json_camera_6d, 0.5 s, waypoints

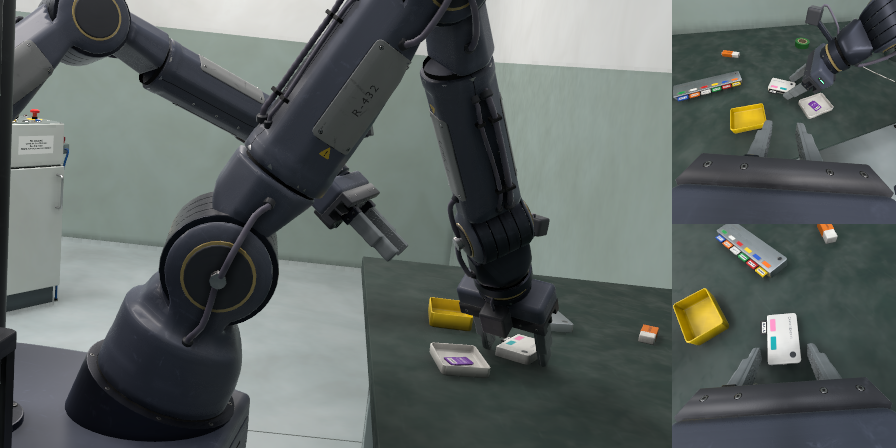R 233 159 1091, 25 70 67, 82 21 -53, 66. L 78 32 1154, 68 72 -16, -38 16 -91, 33. Camera 365, 11 -97 -20
{"right": {"position": [0.233, 0.159, 1.091], "rotation": [0.506, -0.683, 0.526, 0.825, 0.206, -0.527], "gripper": 0.066}, "left": {"position": [0.078, 0.032, 1.154], "rotation": [0.631, -0.675, -0.382, -0.381, 0.160, -0.911], "gripper": 0.033}}

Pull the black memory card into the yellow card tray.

{"right": {"position": [0.233, 0.159, 1.092], "rotation": [0.509, -0.681, 0.527, 0.821, 0.199, -0.536], "gripper": 0.039}, "left": {"position": [0.078, 0.032, 1.154], "rotation": [0.631, -0.675, -0.382, -0.381, 0.159, -0.911], "gripper": 0.034}}
